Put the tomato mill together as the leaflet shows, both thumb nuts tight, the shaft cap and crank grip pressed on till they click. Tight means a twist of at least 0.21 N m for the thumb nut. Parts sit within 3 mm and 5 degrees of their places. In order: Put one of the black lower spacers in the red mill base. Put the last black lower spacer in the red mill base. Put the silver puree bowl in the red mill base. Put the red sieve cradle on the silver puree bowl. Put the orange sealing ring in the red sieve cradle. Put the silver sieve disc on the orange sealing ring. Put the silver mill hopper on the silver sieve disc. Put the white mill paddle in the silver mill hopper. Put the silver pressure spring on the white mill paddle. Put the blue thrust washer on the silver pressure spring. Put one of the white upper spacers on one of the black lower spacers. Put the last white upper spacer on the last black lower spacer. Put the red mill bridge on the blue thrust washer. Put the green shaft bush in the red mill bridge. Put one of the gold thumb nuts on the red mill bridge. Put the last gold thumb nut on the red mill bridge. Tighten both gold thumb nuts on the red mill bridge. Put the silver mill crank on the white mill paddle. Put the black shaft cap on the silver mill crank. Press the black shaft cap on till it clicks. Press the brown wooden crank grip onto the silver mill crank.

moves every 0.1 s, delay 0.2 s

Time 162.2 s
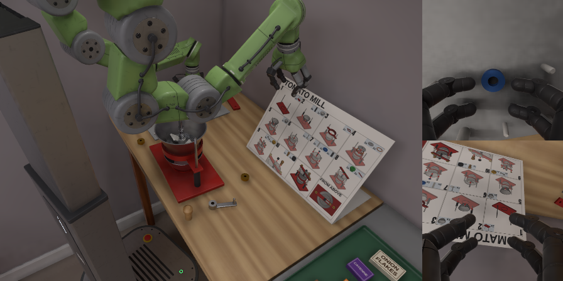C541 R559623462521595523427500569043t519471646i518530646m482530646r482470646e489604414 L477696555500600499471500596041t518529630i518472630m482472631r482528631e424620500

hold
Lt500495500i500503500m500503500r500497500
Lt500490500i500509500m500509500r500491500
Lt500488500i500512500m500512500r500488500
Lt500491500i500512500m500512500r500488500
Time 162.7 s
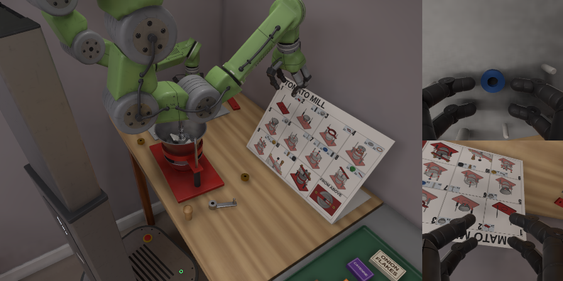C541 R559623462521595523427500569043t519471646i518530646m482530646r482470646e489604414 L477697555500600500471500596037t518526631i518473630m482473631r482527631e424620500

Lt500494500i500511500m500510500r500490500
Lt500507500i500500499m500505500r500495500
Lt500504498i500503498m500501499r500499499
Lt500500497i500506496m500503497r500497497
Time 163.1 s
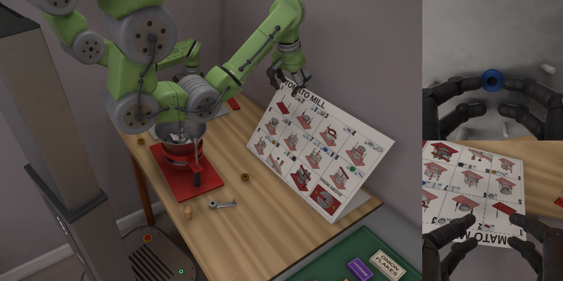C541 R559623462521595523427500569043t519471646i518530646m482530646r482470646e489604414 L477696555500600500471500596022t518518632i518481632m482486631r482514631e424620500

Lt500494498i500509497m500506497r500494497
Lt500494498i500508497m500507497r500493497
Lt500493498i500510496m500506498r500494498
L499499499t500492497i500511495r500496498
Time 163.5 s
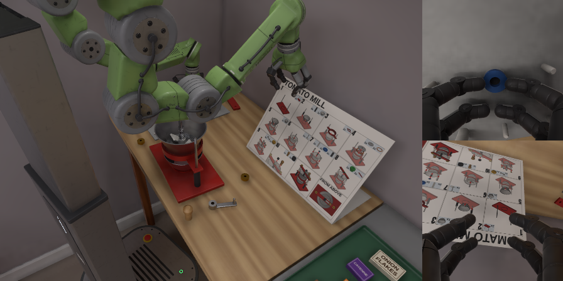C541 R559623463521595523427500569043t519471646i518530646m482530646r482470646e489604414 L477697555500600500471500596022t518521630i518484630m482491628r482509628e424620500

L499495499i500512495m500504499r500496499
L499491499t500491496i500513494m500504498r500496498
L500485499
L501480496
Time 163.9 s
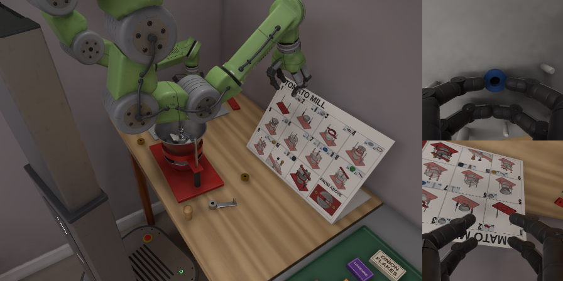C541 R559623462521595523427500569043t519471646i518530646m482530646r482470646e489604414 L477696555500600500471500596021t518521632i518484631m482494628r482506628e424620500

L506475484500497500500
L511471473500494500500
L515468466500492500500
L516467463500491500500
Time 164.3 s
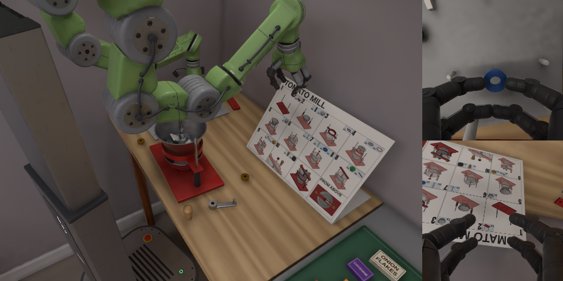C541 R559623463521595523427500569043t519471646i518530646m482530646r482470646e489604414 L479687550500600500468500595021t518521632i518484631m482494627r482506627e423620497

L517467462499491501500
L517467463499492501500
L517466463499492500500
L516466463499491500500
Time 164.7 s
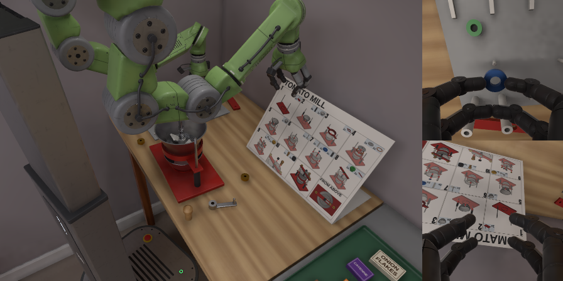C541 R559623462521595523427500569043t519471646i518530646m482530646r482470646e489604414 L486673535500600501456499590021t518521632i518484631m482494627r482506627e423619490

L516466463499491500500
L517466462499492500500
L517466462499492501500
L516466463499491501500e513477490
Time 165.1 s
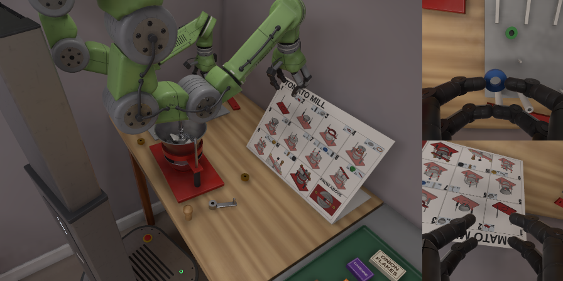C541 R559623462521595523427500569043t519471646i518530646m482530646r482470646e489604414 L493658520501600501445500584021t518521632i518484631m482494627r482506627e426616485

L516466463499491500500e511471490
L516467463499492500500e510468489
L516467463499492500500e511468489
L514468465499492500500e511468489
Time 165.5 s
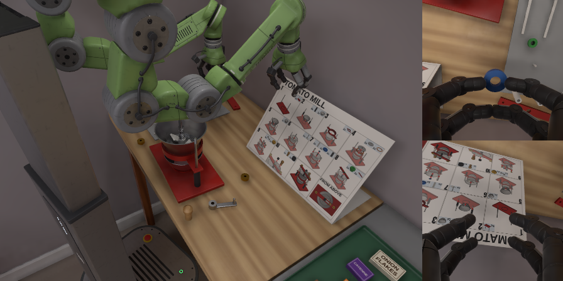C541 R559623462521595523427500569043t519471646i518530646m482530646r482470646e489604414 L500644504500600500435500576021t518521632i518484631m482494627r482506627e430607480

L511473471500494500500e509472491
L508480479500495500500e507478493
L504489489e504487497
hold
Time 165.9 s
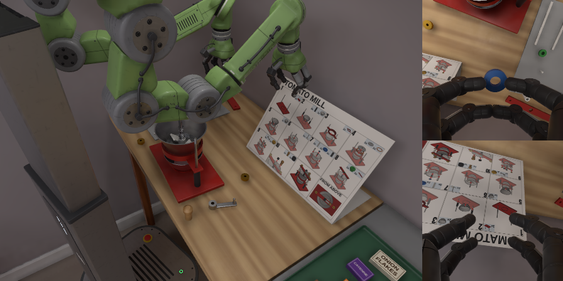C541 R559623462521595523427500569043t519471646i518530646m482530646r482470646e489604414 L507632490500600501428499569021t518521632i518484631m482494627r482506627e434594476

hold
hold
hold
hold
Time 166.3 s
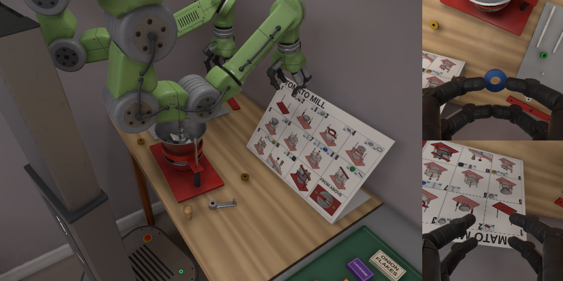C541 R559623462521595523427500569043t519471646i518530646m482530646r482470646e489604414 L507631489500600500427500568021t518521632i518484631m482494627r482506627e435590475

Lt500490494i500512495m500504498r500496498
L498499500
hold
hold
Lt500492495i500514492
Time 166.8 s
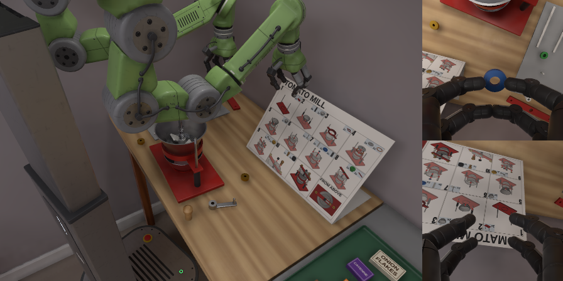C541 R559623462521595523427500569043t519471646i518530646m482530646r482470646e489604414 L507631489500600500427500568021t518520631i518483632m482494627r482506627e435590475

B496500500
B484500500
L497499498 B469500500
B455499500
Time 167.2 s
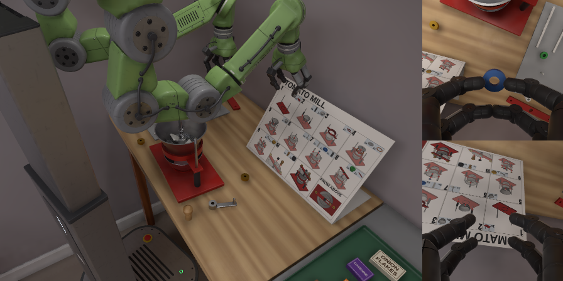C541 R559624462521595523427500569043t519471646i518530646m482530646r482470646e489604414 L507631489500600500427500568021t519520631i518483632m482494627r482506627e434590474

B446499499
B441499499
B442500500
B448500500
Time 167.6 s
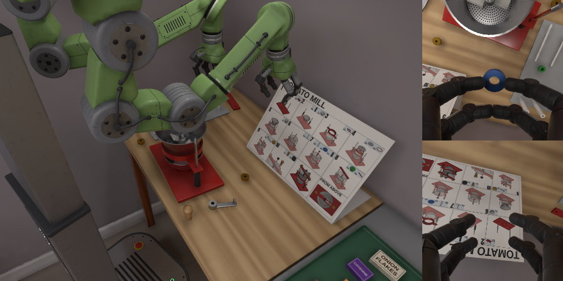C541 R548624450521595523427500569043t519471646i518530646m482530646r482470646e477604401 L496631476500600500427500568021t519520631i518483632m482494627r482506627e422590461

B459500500
B474499500
B489500500
hold
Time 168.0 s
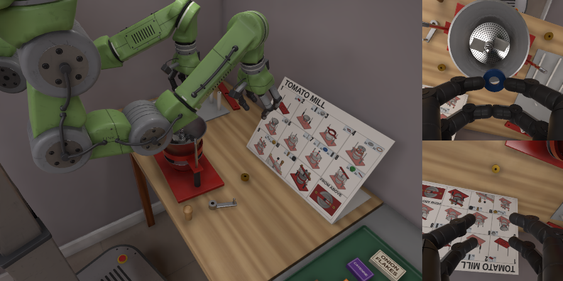C541 R531623431521595523427500569043t519471646i518530646m482530646r482470646e463604385 L479630458500600501427500568021t519520631i518483632m482494627r482506627e408590445

Lt500493497
hold
hold
hold
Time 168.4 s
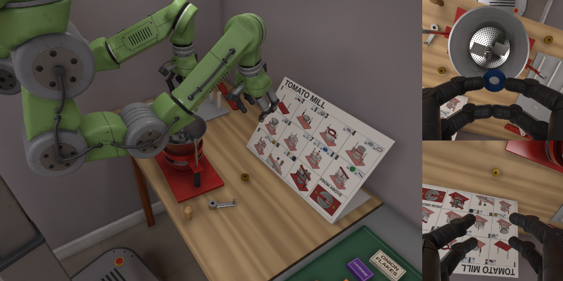C541 R531624431521595523427500569043t519471646i518530646m482530646r482470646e461604383 L479631458500600500427500568021t519520631i518483632m482494627r482506627e406591443

hold
hold
hold
hold
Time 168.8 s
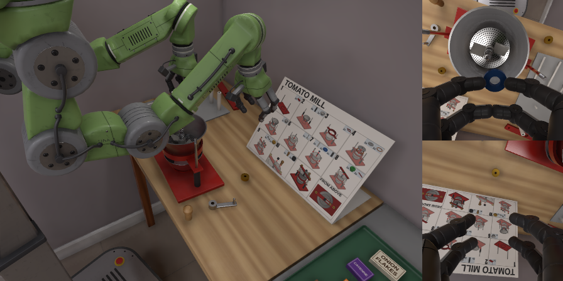C541 R530623430521595523427500569043t519471646i518530646m482530646r482470646e460604383 L478630457500600500427500568021t519521632i518484632m482494627r482506627e406591443

L501506497
L501510493
R497498498 L500509493
L499505496499500499500
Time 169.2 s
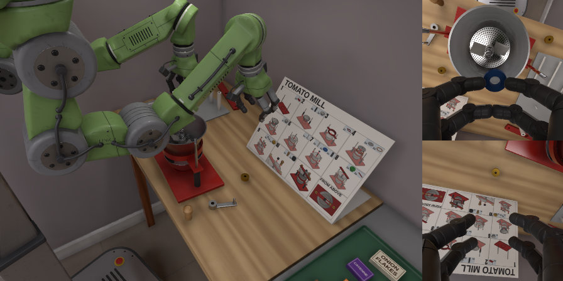C541 R531624431521595523427500569043t519471646i518530646m482530646r482470646e461604383 L479632457500600500427500568021t519521632i518484632m482494627r482506627e406591443

hold
hold
L499500501
hold
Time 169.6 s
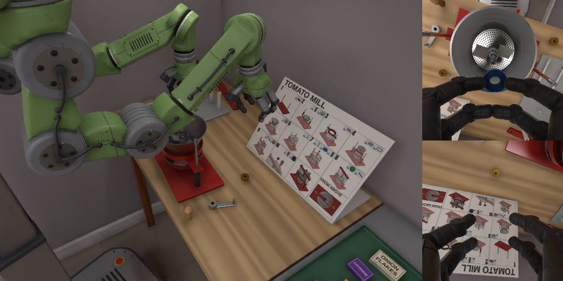C541 R530623430521595523427500569043t519471646i518530646m482530646r482470646e460604383 L479635455500600499427500568021t519521632i518484632m482494627r482506627e406594443

L498499499
L496500496
L493502492
L493504491
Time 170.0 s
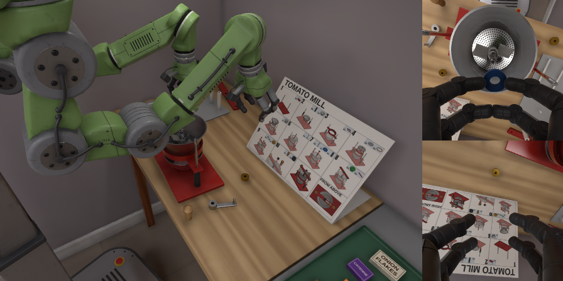C541 R530623431521595523427500569043t519471646i518530646m482530646r482470646e460604383 L480635455500600499427501568021t519521632i518484632m482494627r482506627e406594443

L494505493
L495505496
L496505497
hold
